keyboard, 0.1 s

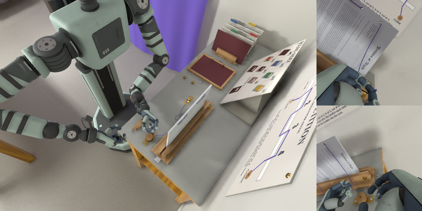R -150 729 298, 67 36 65, 59 27 -76, 10, tips 15 23 90, 14 56 92, 6 37 62, -9 33 56. L -43 772 307, -19 4 -98, -98 -1 19, 0, tips 15 -33 91, 16 -43 92, 5 -38 55, -9 -36 48. Base. Camera 1620, 0 86 51, 100 0 0

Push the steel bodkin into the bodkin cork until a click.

L> f1 index 0 1 -1
